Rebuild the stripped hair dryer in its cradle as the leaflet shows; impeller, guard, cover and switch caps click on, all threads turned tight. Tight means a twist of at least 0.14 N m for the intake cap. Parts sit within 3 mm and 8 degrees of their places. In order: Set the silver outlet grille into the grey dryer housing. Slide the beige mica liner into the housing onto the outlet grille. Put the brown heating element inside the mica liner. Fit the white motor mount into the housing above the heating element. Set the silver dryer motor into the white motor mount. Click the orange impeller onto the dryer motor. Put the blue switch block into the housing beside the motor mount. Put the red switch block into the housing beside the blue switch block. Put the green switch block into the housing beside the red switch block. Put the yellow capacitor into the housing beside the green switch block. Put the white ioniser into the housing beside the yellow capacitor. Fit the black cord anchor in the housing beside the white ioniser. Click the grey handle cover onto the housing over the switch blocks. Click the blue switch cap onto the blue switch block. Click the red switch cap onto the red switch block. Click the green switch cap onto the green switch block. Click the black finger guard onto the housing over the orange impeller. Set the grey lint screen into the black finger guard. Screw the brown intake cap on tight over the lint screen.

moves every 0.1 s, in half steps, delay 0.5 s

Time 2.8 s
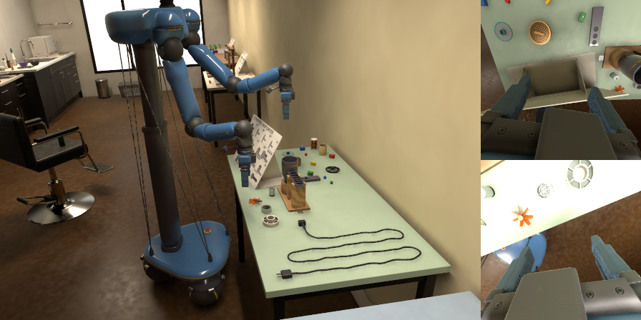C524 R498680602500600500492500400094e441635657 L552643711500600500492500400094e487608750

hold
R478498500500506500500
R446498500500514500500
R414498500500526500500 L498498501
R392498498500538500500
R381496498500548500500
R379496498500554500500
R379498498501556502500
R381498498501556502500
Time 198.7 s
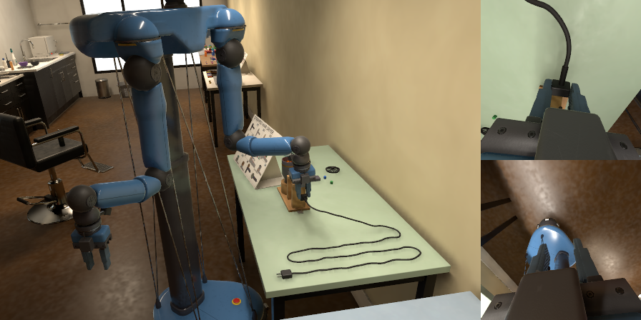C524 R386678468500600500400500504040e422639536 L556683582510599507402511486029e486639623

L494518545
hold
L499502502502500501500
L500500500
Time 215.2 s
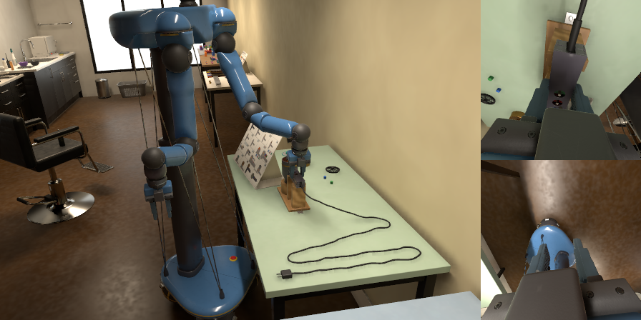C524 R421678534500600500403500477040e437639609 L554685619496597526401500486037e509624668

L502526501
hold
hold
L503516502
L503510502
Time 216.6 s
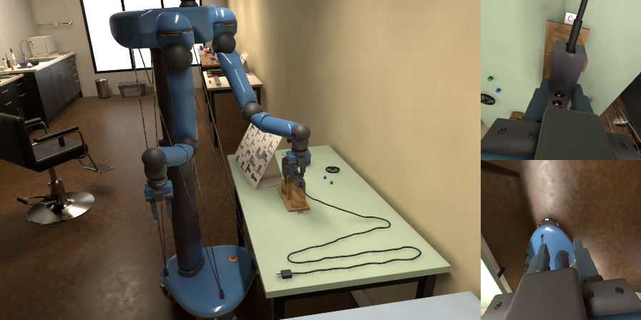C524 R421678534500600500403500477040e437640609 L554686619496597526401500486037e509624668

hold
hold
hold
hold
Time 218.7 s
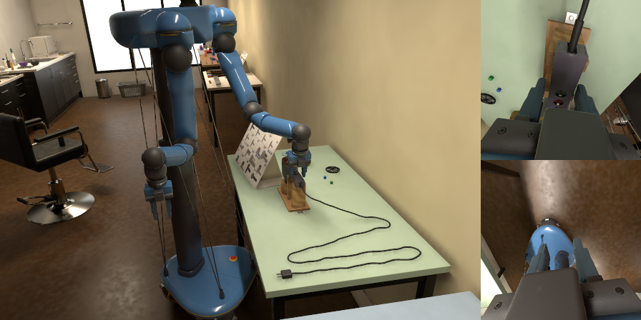C524 R421678534500600500403500477040e437639609 L554685619496596526401500486048e509623668

L502474502498500498500
L508454505496500496484
L530456522492500497500
L555470540490500495500
L574494559490500497500
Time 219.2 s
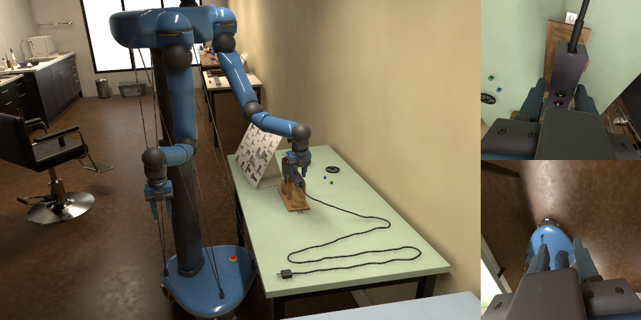C524 R421678534500600500403500477040e437639609 L554685619496596526401500486048e509623668

L583512570490500499500
L586524576488500499500
L582534576488500499500
L574540577486500499500
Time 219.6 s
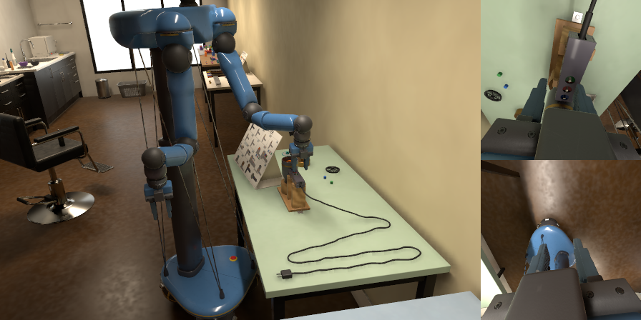C524 R421679534500600500403500477040e437639609 L561677624499598520401502486032e510625672

L568542579486500497500
L564548582486500497500
L558552582484500499500
L550556585484500499500
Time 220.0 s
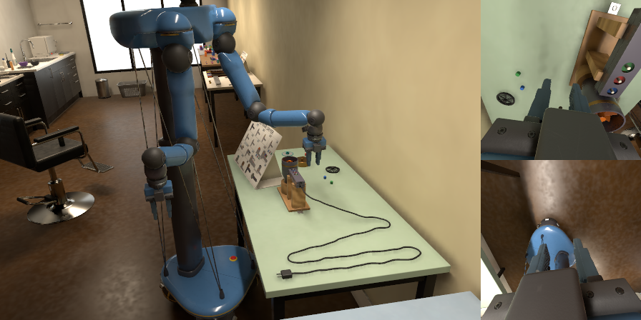C524 R421678534500600500403500477040e437639609 L580682640500599512401501485032e516626681

L540562587486502497500
L528568588488500497500
L516570583488500497500
L505568564490500497500
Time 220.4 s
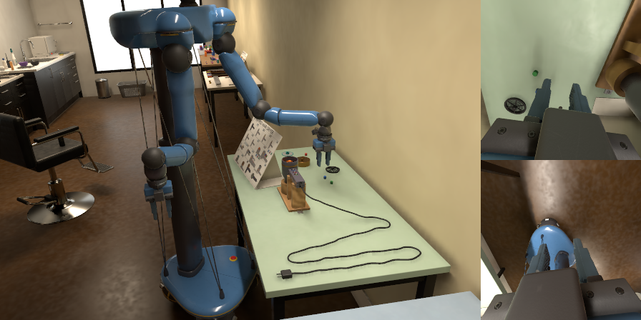C524 R421678534500600500403500477040e437639609 L594692658500600500401500485032e521626690

L497562542494500498500
L497536520
L498510504
L500500500
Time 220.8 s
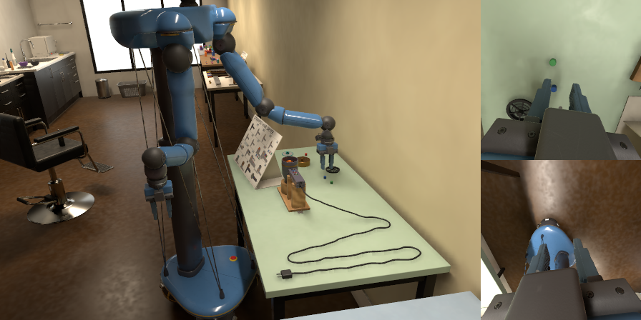C524 R421678534500600500403500477040e437639609 L601707677501599489401500486032e525626699

hold
L500502500
L502510500
L502518500
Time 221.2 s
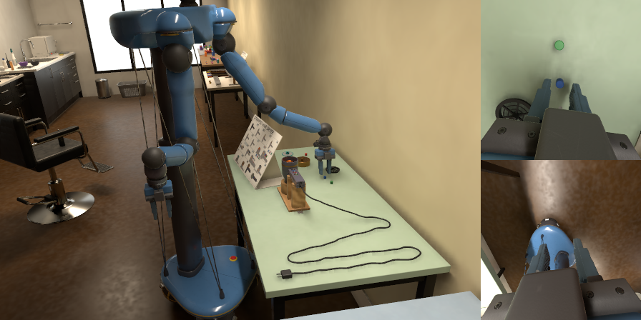C524 R421678534500600500403500477040e437639609 L601716683502599486401500486032e528624702

L502522500
L500520500
L500510500
hold
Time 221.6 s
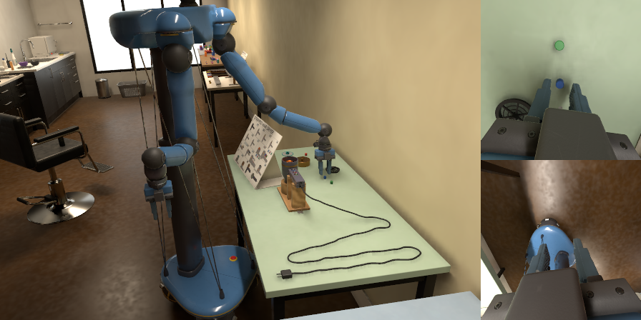C524 R421678534500600500403500477040e437639609 L601717683502599486401500486032e529624702

hold
L498500500500500500468
L500500500
hold
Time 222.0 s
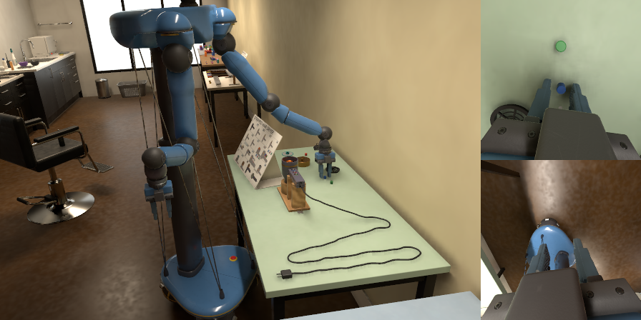C524 R421678534500600500403500477040e437639609 L601721683502599486401500486032e532621701

hold
hold
hold
hold
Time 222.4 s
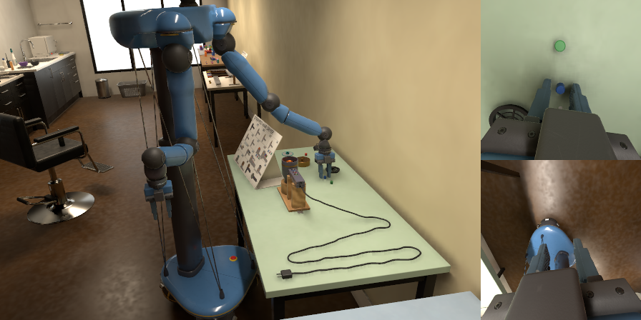C524 R421678534500600500403500477040e437639609 L601721683502599486401500486032e532621701

hold
L500494500
L500470500
L498450500
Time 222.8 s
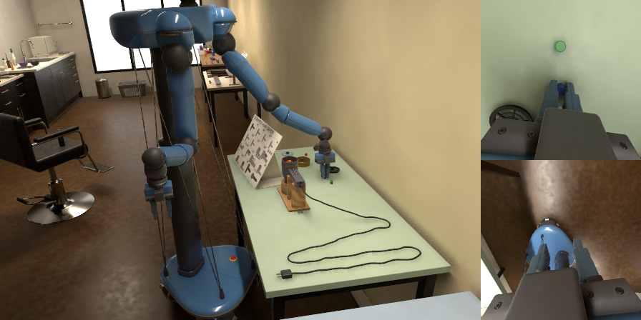C524 R421678534500600500403500477040e437639609 L601721683502599486401500486013e532621701

L498464500
L498486500
hold
hold
hold
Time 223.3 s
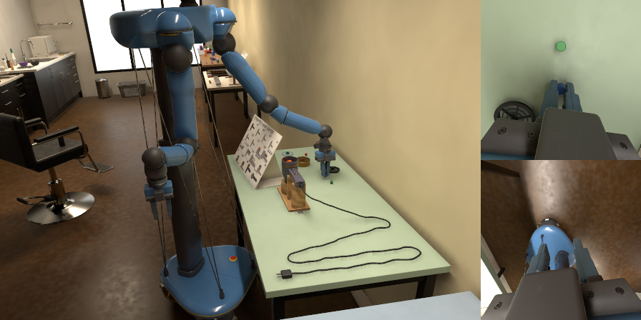C524 R421678534500600500403500477040e437639609 L601715683502599486401500486013e527625702

hold
L504476476
L506452447
L496438422
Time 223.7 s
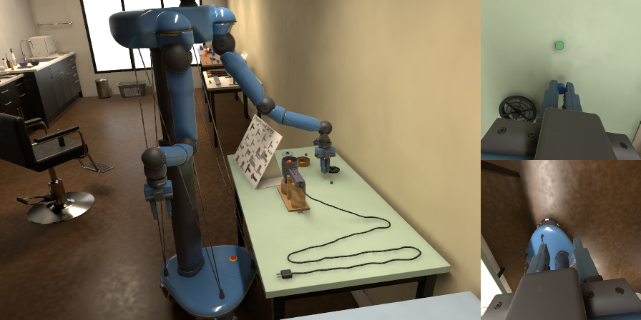C524 R421678534500600500403500477040e437639609 L601713683502599486401500486013e526625702

L479434405
L461434403
L447436406
L435438412
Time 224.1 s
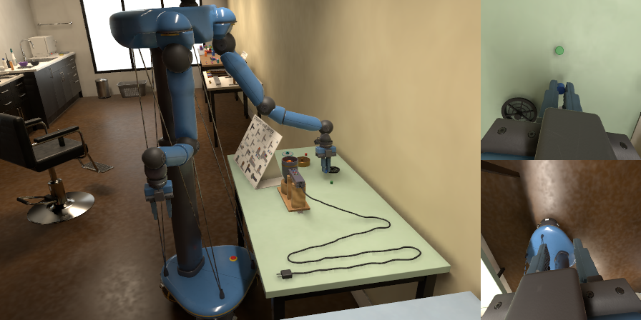C524 R421678534500600500403500477040e437639609 L602708677502599486401500486013e526625700

L426442417
L416446422
L409448428
L401454439
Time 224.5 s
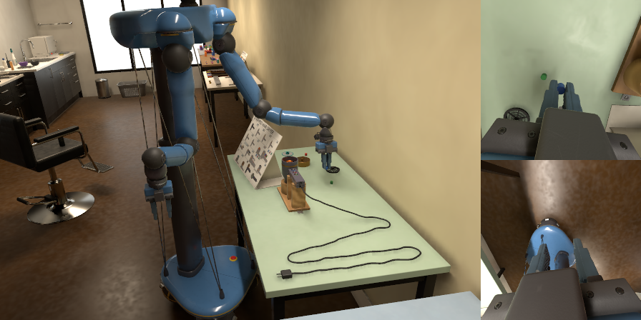C524 R421679534500600500403500477040e437639609 L594694656502599487401501486013e518628693

L396462451
L398476473
L411488492
L448496502
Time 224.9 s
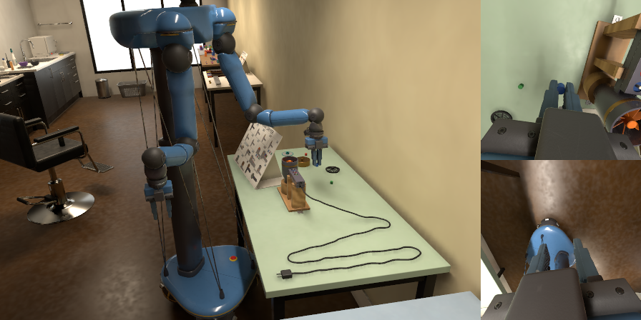C524 R421678534500600500403500477040e437639609 L576681639503599487401501486013e508632690

L482500501
hold
L502502500
hold
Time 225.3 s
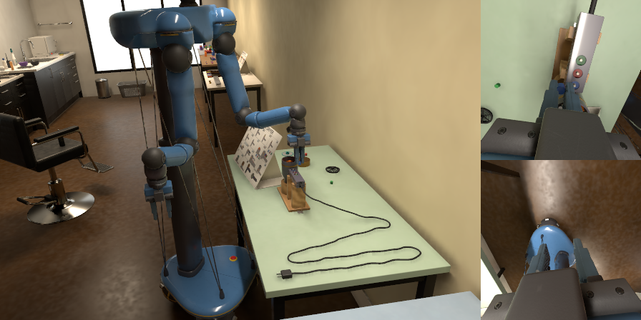C524 R421679534500600500403500477040e437639609 L555675632503599487401501486013e496636693

hold
L498516500
L498530500
L498528500
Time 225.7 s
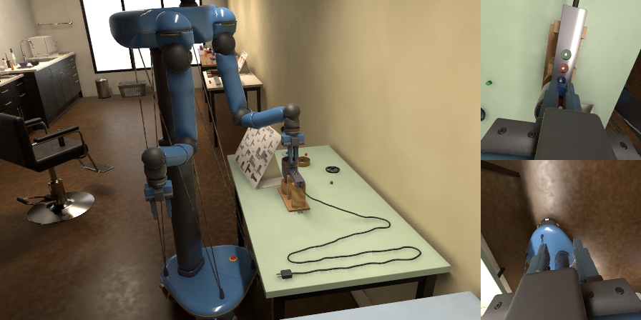C524 R421678534500600500403500477040e437639609 L553675633502599486401500486013e495637693

L500518500
L500516500
L500514500
L500508500
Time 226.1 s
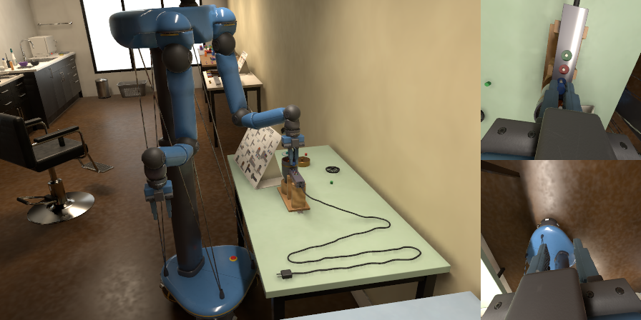C524 R421678534500600500403500477040e437639609 L552678633502599487401500486013e495637694

L500502500
hold
hold
L500510500
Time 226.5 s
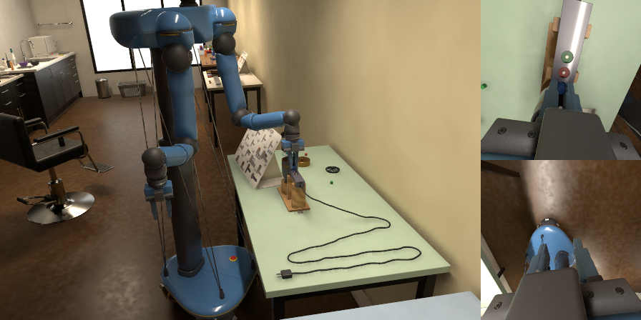C524 R421678534500600500403500477040e437639609 L552683633502599486401500486013e494637694

L500516500
L500516500
hold
hold
L500502500
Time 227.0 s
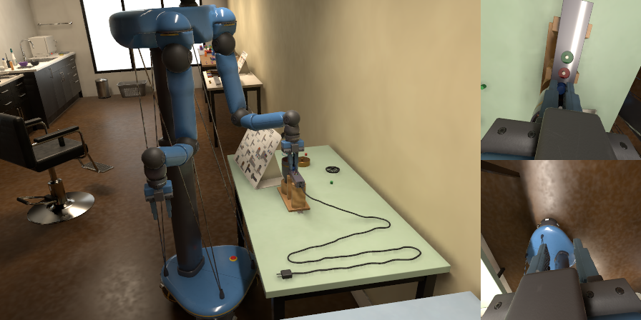C524 R421678534500600500403500477040e437639609 L552683632502599486401500486013e494637694

L500492500
L500490500
hold
hold
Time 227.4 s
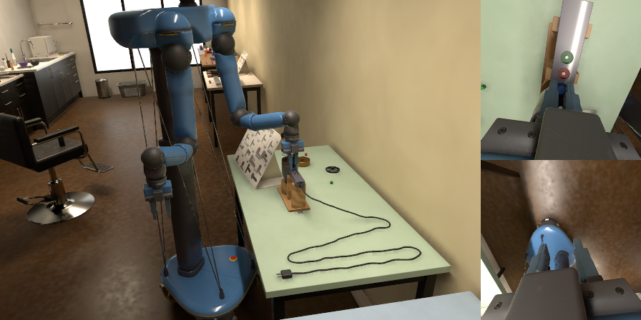C524 R420678534500600500403500477040e437639609 L552683632502599486401500486013e494637694

L500502500
L500506500500500498510
L500506500500500500509
hold
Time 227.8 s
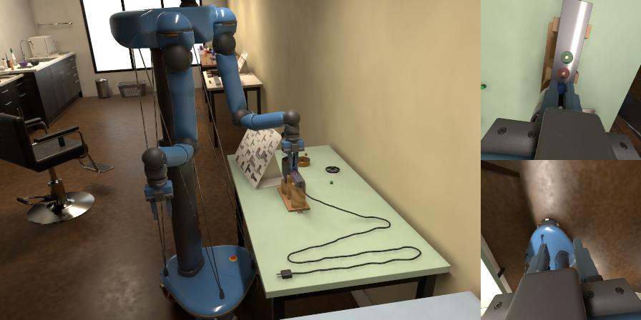C524 R421679534500600500403500477040e437640609 L552682632502599487401500486013e494637694

hold
hold
hold
hold
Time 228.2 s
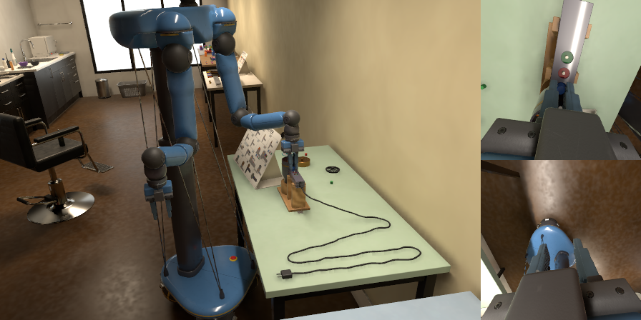C524 R421678534500600500403500477040e437639609 L552683632502599487401500486013e493637695

hold
L502470504500498500500
L511442511500494500500
L533438538502486500500
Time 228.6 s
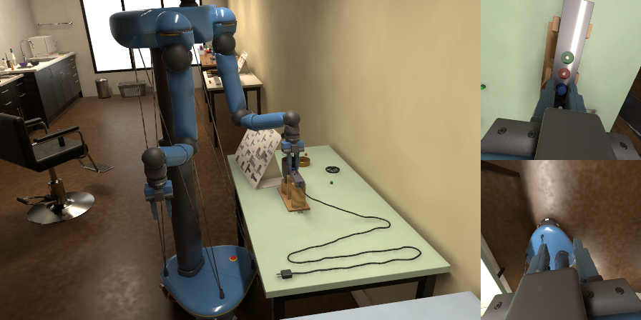C524 R421678534500600500403500477040e437639609 L552683632502599486401500486022e494637694

L555448566502478500510
L568464585502470500500
L573480597504464502500
L574490605504460502500
L572498607504458502500
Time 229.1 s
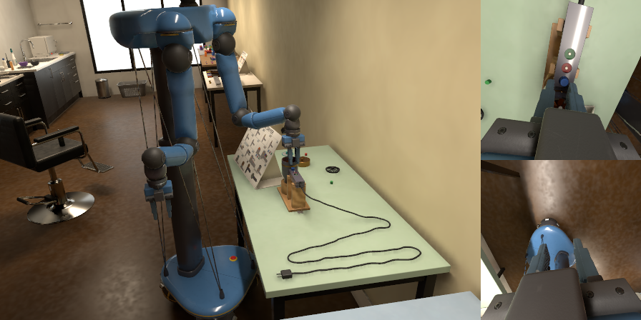C524 R421678534500600500403500477040e437639609 L554675635502599487402500482022e494637694

L566506607504456502500
L562510608504454502500
L558514612504450502500
L554520614502448502500
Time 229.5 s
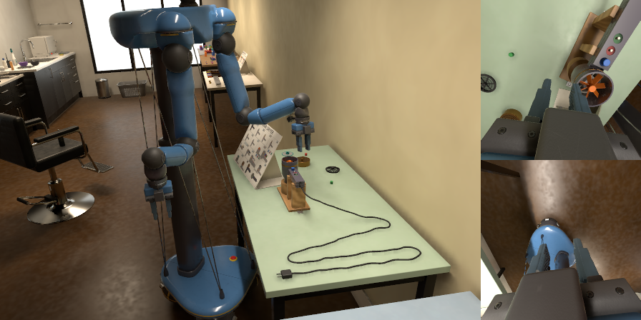C524 R421678534500600500403500477040e437639609 L571668657505599490410500456032e501636697

L550524615502448502500
L544528615504448502500
L539532618504448502500
L533534618502448502500
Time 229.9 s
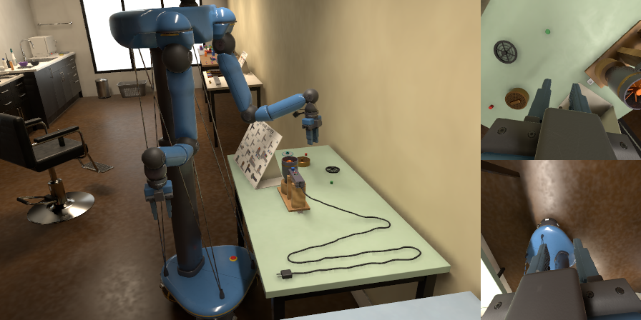C524 R421678534500600500403500477040e437639609 L584669678506600493428500431032e506635701

L523540617502448504500
L515546617502450504500
L506550616502452502500
L496556613500454502500
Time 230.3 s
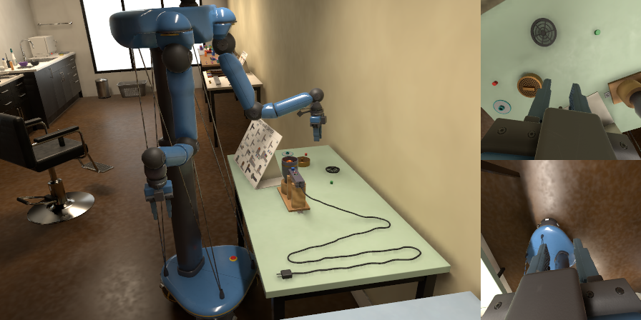C524 R421678534500600500403500477040e437639609 L594675703506600497460500408032e512633707

L488562607500456502500
L477570600500460502500
L468578591500464502500
L463586577500466502500
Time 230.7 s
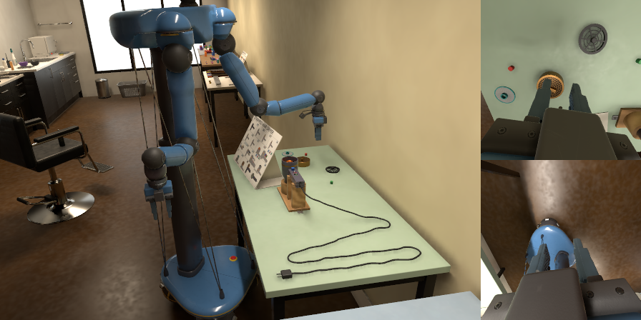C524 R421678534500600500403500477040e437639609 L599685732503600500503500400032e518630717

L470586554500474500500
L478578532502482500500
L487548513502490500500
L496516502
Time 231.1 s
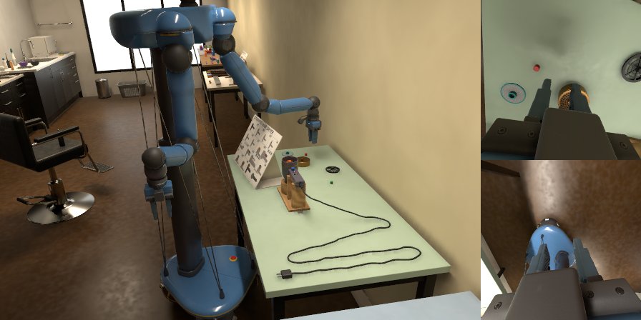C524 R421678534500600500403500477040e437639609 L594701755501600500533499406032e521627726

hold
hold
L500510500
L500520500
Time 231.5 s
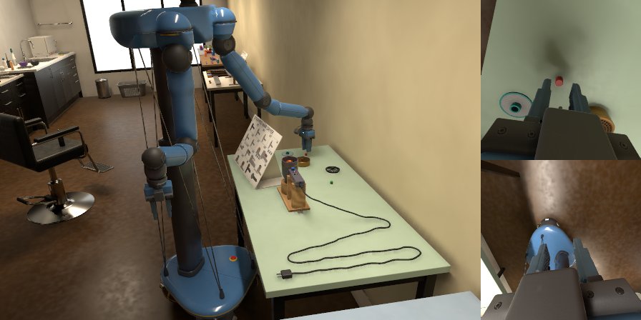C524 R421678534500600500403500477040e437639609 L589716763500600500546500411032e523624731

L500522500
L500520500
L500512500
hold
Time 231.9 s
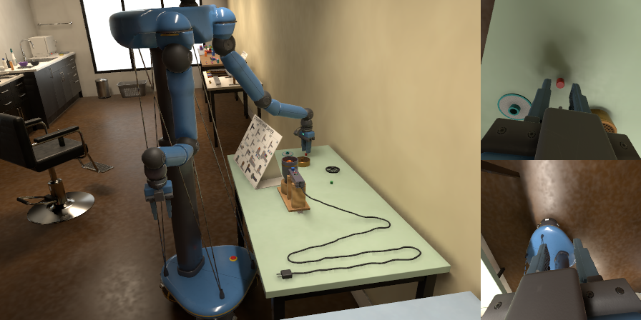C524 R421678534500600500403500477040e437639609 L589717763501600500547500412032e524624731

hold
L498498500500498500468
hold
L500500500
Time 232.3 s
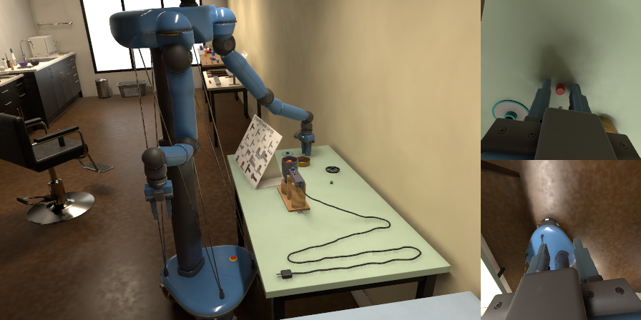C524 R421678534500600500403500477040e437639609 L589722763500600500547500412032e528621733

hold
hold
hold
L500494500
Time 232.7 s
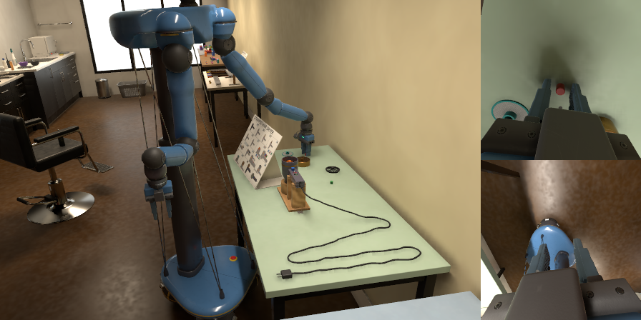C524 R421678534500600500403500477040e437639609 L589721763500600500547500412032e527621733

L500470500
L500450500
L498462500
hold
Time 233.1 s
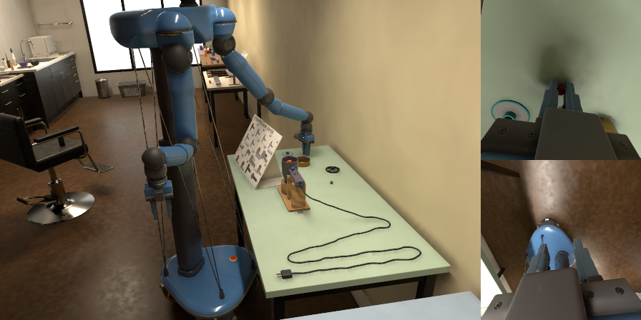C524 R421678534500600500403500477040e437639609 L589722763500600500547500412013e527621733

hold
hold
hold
hold
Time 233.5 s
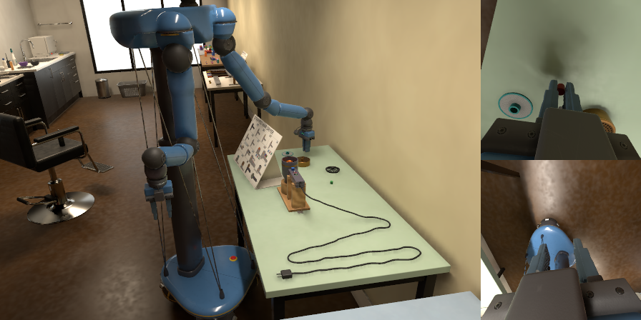C524 R421678534500600500403500477040e437639609 L589714763501600500547500412013e523624731

L512480477500508500500
L527460452500514500500
L537450423500522500500
L539446401500530500500
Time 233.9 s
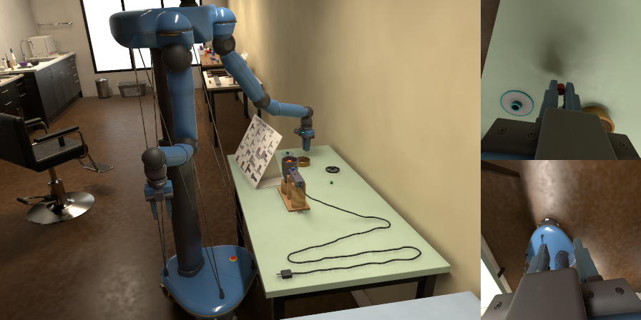C524 R421678534500600500403500477040e437639609 L589714763500600500547500412013e522625731

L532446389500536502500
L526448388498540502500
L518450384498544500500
L508452383498548500500
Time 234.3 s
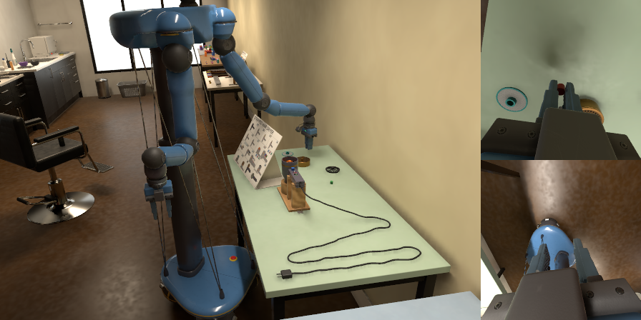C524 R421678534500600500403500477040e437639609 L594707753501600500538500408013e522626726

L499454382500550500500
L493456380500550500500
L485460381498552502500
L479462381498554502500
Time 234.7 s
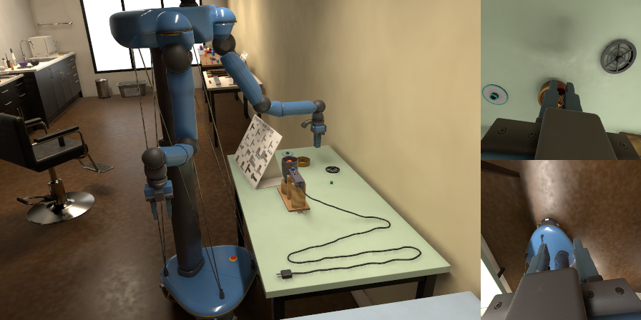C524 R421678534500600500403500477040e437639609 L600695728500600500509500400013e521628716

L471464384500554500500
L464466384500554500500
L456470385498552502500
L450476385498552502500
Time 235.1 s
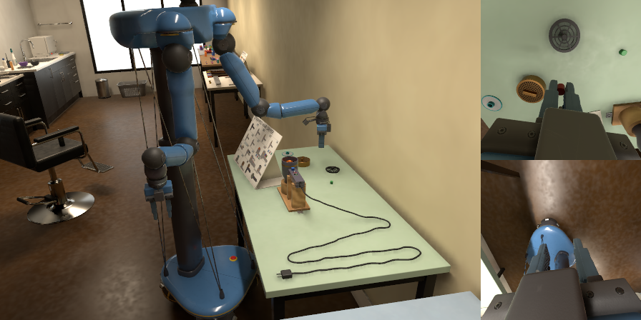C524 R421678534500600500403500477040e437639609 L599685702500600500470500405013e519630707

L444480388500552500500
L438482392500548500500
L432486395498544502500
L426492399498542502500
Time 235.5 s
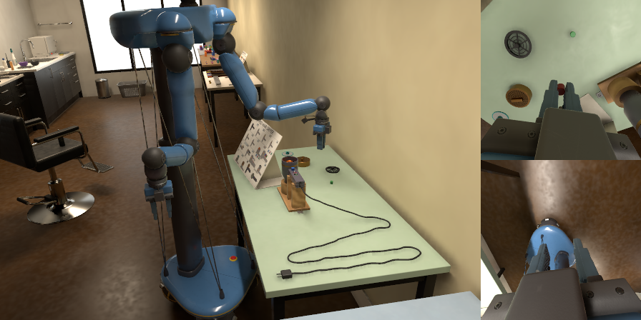C524 R421678534500600500403500477040e437639609 L592678679500600501438501422013e516631700

L419500404500540500500
L413506410500536500500
L414508422498528500500
L423512435498522502500
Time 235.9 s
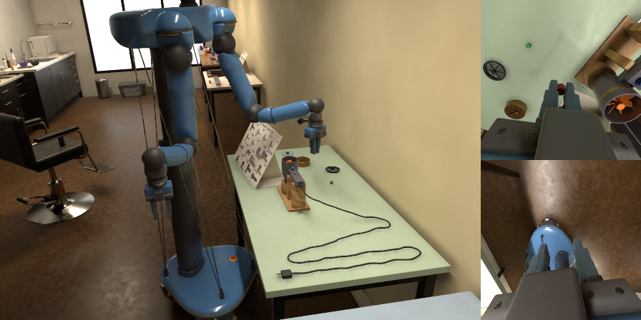C524 R421678534500600500403500477040e437639609 L579674654500600501413501451013e511631692

L455510463500512502500
L487504489
L502500500498500500500
hold
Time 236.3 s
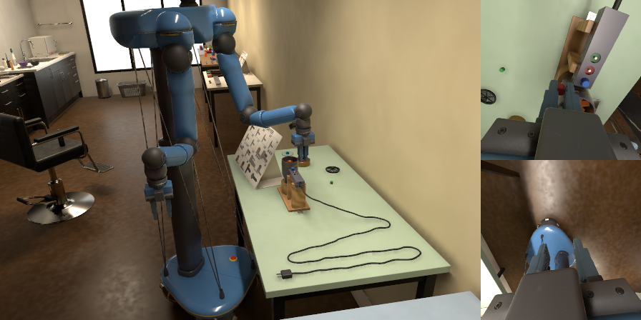C524 R421678534500600500403500477040e437639609 L561674633501600501402501478013e504632686

L500502502
L500514502
L502526500
L502526500
